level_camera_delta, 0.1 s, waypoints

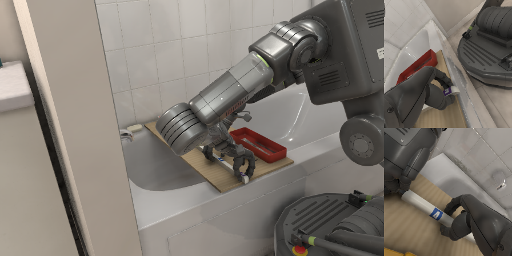R 50 624 1115, 0 100 0, -87 0 -49, 34, tips 15 22 124, 23 71 125, 7 71 125, -10 41 66, -21 39 60. L 135 631 971, 0 100 -1, -84 0 -54, 17, tips 15 -29 124, 24 -60 126, 6 -61 125, -10 -43 55, -22 -41 51. Base. Camera 660, -3 41 91, 100 8 0

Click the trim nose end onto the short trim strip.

R500507500500501500500t500499500m500500500r500500500l500500499 L500503500500502500486t502481494i498509496m499507497r500501500l501501501 B500500500
